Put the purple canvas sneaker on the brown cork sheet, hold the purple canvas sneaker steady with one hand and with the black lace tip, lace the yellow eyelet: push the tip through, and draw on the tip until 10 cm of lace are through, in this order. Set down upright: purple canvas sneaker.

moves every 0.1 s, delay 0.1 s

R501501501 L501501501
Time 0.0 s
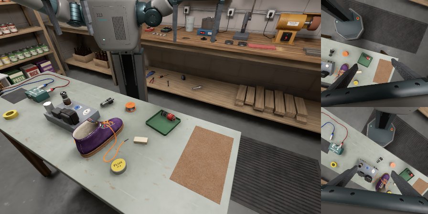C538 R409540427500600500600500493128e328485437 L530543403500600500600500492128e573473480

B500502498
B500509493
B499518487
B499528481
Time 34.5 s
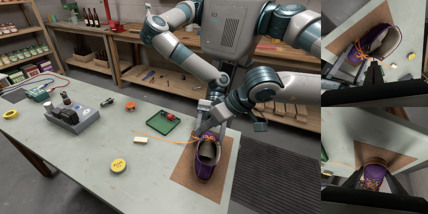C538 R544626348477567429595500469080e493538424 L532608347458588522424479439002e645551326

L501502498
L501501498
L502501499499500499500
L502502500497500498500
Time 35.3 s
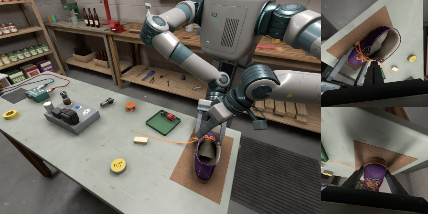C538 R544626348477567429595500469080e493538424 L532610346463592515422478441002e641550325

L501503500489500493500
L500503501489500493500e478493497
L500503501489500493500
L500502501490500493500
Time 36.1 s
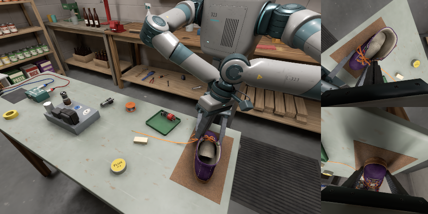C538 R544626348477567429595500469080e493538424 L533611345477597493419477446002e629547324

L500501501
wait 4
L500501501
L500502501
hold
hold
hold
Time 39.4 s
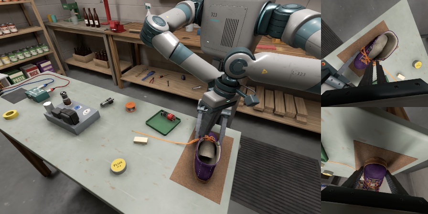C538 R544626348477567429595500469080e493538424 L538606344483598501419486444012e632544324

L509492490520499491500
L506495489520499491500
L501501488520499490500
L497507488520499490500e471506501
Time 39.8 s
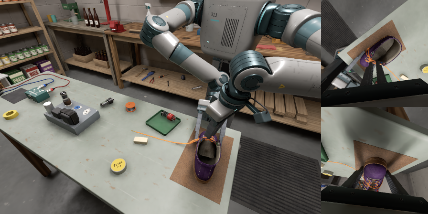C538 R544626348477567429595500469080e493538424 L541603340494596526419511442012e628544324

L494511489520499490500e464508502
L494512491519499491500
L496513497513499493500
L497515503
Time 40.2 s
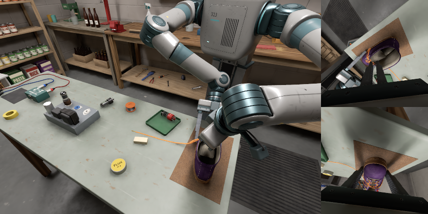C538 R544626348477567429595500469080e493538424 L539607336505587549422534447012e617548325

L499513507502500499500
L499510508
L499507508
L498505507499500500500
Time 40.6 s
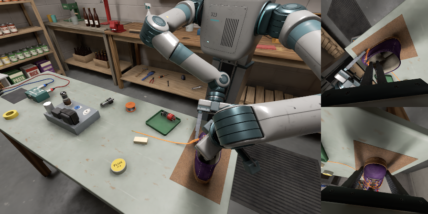C538 R544626348476567429595500469080e493538424 L539611338507585552423538448012e616550325

hold
L499502503
L500501502
hold
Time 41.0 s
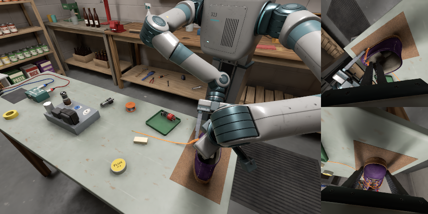C538 R544626348476567429595500469080e493538424 L538612339507585552423538448012e616551325

hold
hold
hold
hold
L500499502
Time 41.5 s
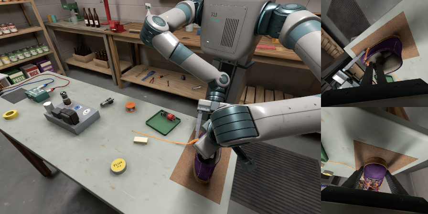C538 R544626348476567429595500469080e493538424 L538612339507585552423538448012e616551325

hold
hold
hold
L499500502500500500497
hold
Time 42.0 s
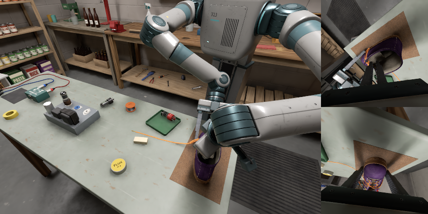C538 R544626348476567429595500469080e493538424 L538612339507585552423538448012e616550325

hold
L500500502500500500497
hold
L500500502
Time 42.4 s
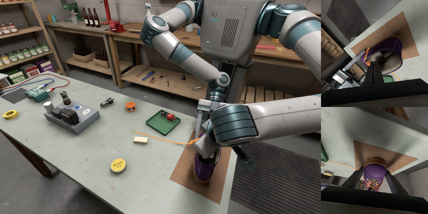C538 R544626348476567430595500468080e493538424 L538612339507585551423538448002e616550325

hold
hold
L501500501506497498500
L501500501512495495500
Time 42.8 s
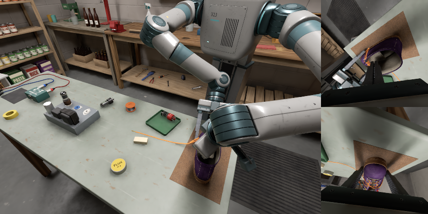C538 R544626348476567430595500468080e493538424 L538612339507585553424539448002e615551326

L502500501515493493500
L502500501516493492500
L502500501515493492500
L502500501515493492500
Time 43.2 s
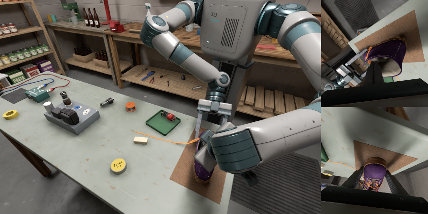C538 R544626348476567430595500468080e493538424 L539612339509572569433556451002e610555327

L502500502513493492500
L502501501512494493500
L502501500
L503500499503498498500
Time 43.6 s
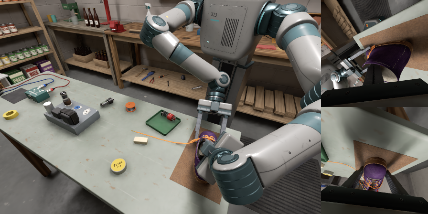C538 R544626348476567430595500468080e493538424 L539612339510560580442568456002e605558329

L503500498
L503500497
L503500497
L502499497
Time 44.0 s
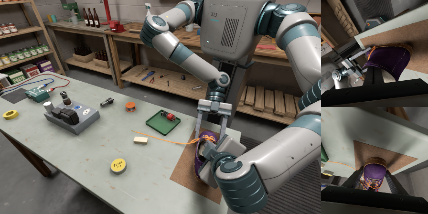C538 R544626348476567430595500468080e493538424 L540612337509559580442569456002e605558329

L500497492496501502500e495490498
L497493486493502505500
L495489479489502508500
L494487475486502509500
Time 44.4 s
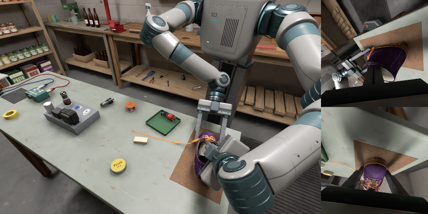C538 R544626348476567430595500468080e493538424 L539610332507565576438562452002e605554328

L497485474484502510500
L500483475483503511500
L506480478483503512500
L511480480483503512500
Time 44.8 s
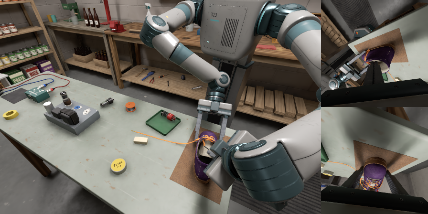C538 R544626348476567430595500468080e493538424 L539604323500579561429543444002e613548325

L516483481483502512500
L519488481484502512500e543486496
L522496482484503511500
L523502483486503510500
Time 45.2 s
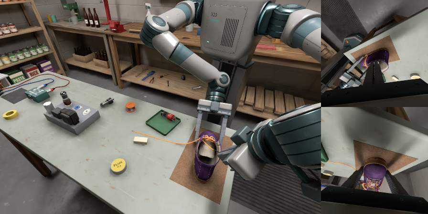C538 R544626348476567430595500468080e493538424 L545599316489589544423520440002e629543324

L522507485488502509500
L518507488490501508500
L511505493493501505500
L505502498
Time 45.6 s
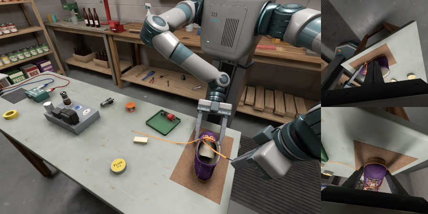C538 R544626348476567430595500468080e493538424 L552601311481593532420504440002e642543325

hold
hold
hold
hold
R500501501500500500529 L500500501500500500528
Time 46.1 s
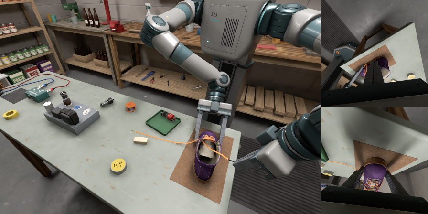C538 R544626348476567430595500468080e493538424 L552601310480593531420503440002e643543325

hold
hold
L500500502
hold
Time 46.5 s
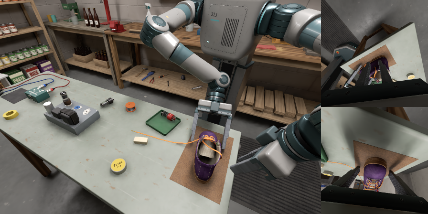C538 R544627348476567430595500468109e493538424 L552601310480593532420504440030e643543325

hold
hold
R501495507 L503495500
R504487515 L507486499
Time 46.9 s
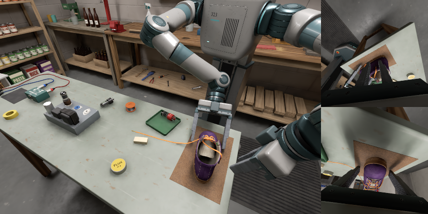C538 R544627348476567430595500468109e493538424 L552601310481593532420504440030e643543325

R507479524 L511477498
R509473530 L514471498
R510471533 L516468497
R510470533 L515467497e506483500
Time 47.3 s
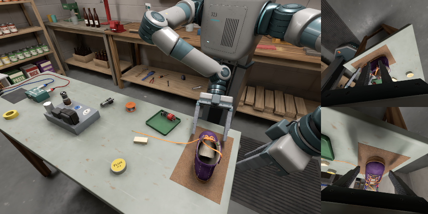C538 R546619356477567429595500469109e491532425 L556593309480593531420503440030e646539325

R509474530 L514470497e505484500
R508477526 L512474497e503487500
R505485518 L509483498e501493500
R503492510 L504491500e499497500
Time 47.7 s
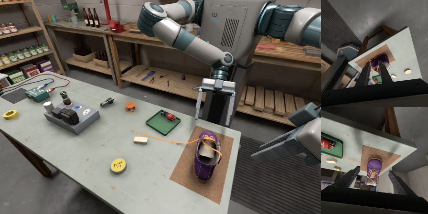C538 R550609366477567429595500469109e491526425 L561583307480593531420503440030e649535325

hold
hold
L500500502
hold
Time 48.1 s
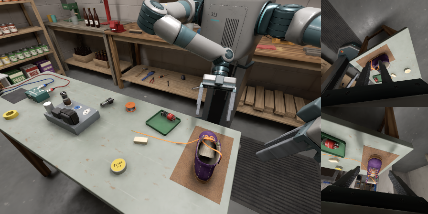C538 R550608368476567430595500468109e491526425 L562582307480593532420503440030e649534325

hold
hold
hold
hold
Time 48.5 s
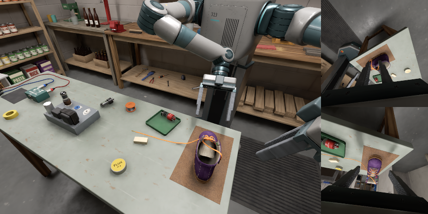C538 R550608368476567430595500468109e491526425 L562581307480593532420504440030e649534325

hold
hold
hold
hold
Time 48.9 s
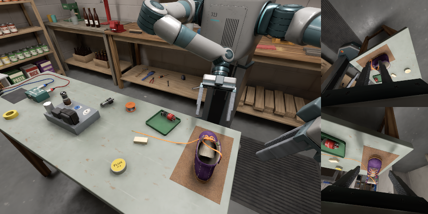C538 R550608368476567430595500468109e491526425 L562581307480593532420504440030e649534325

hold
hold
hold
hold
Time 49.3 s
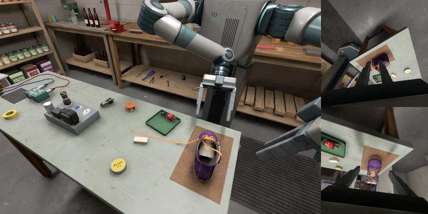C538 R550608368476567430595500468109e491526425 L562581307480593532420504440030e649534325

hold
hold
hold
hold
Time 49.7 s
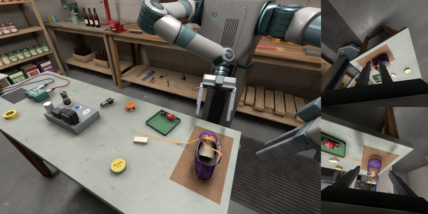C538 R550608368476567430595500468109e491526425 L562581307480593532420504440030e649534325

hold
hold
hold
hold
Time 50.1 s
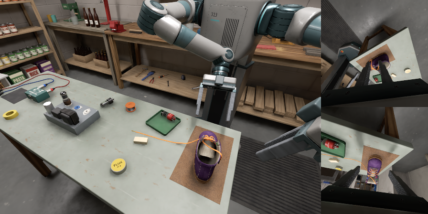C538 R550608368476567430595500468109e491526425 L562581307480593532420504440030e649534325

done
